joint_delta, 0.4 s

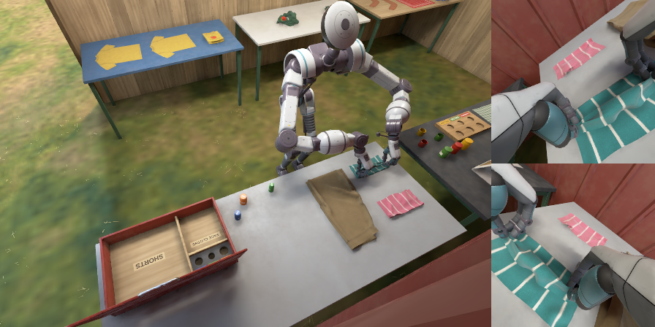R joints 86 35 -84 112 35 -76 70, 658 8 27, -9 0 -100, 98 17 -9, 0, tips 22 52 151, 31 70 154, 6 66 152. L joints 65 54 -57 117 36 -74 54, 659 220 27, -9 1 -100, -99 4 9, 0, tips 22 -51 151, 30 -71 153, 6 -70 152. Torso joints 468. Base. Camera 1280 -1078 1369, -57 25 -78, 39 92 0

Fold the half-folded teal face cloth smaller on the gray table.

R485505488521422503528500t500503499i499496498m500503501 L477515493521434540535500t501499500i499502500m500498501 T501 B500500500
